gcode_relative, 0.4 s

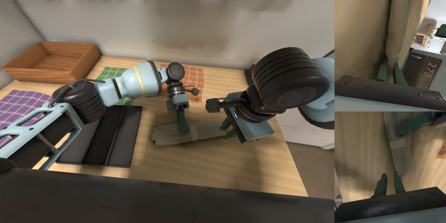R 378 -158 100, 5 1 -100, 96 26 5, 19. L 417 -34 25, -80 -25 -55, -53 -16 83, 15. Base. Head 5 55. Camera 208 6 430, 57 5 -82, 9 -100 0

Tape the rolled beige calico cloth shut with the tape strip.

T1 G91 G1 X6.7 Y-20.7 Z3.9 A0.0 B0.8 C-3.8 S21.8
T2 G91 G1 X-13.9 Y-6.4 Z-0.1 A0.0 B-0.3 C-3.4 S11.0
